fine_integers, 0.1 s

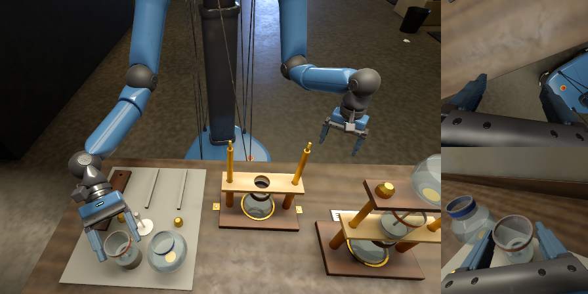R 751 -373 94, 83 36 -42, 40 -92 0, 72. L 521 300 79, 9 0 -100, -71 -70 -6, 94. Base. Camera 983 -155 648, -67 9 -74, 15 99 -2
75134,-37311,9435,-24275,-4978,-15472,7153,52144,29970,7861,-28635,12011,-1308,9400,0,0,0

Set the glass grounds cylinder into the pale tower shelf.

75139,-37323,9439,-24290,-4980,-15460,3153,52128,29974,7868,-28635,12010,-1313,9400,-6,11,1
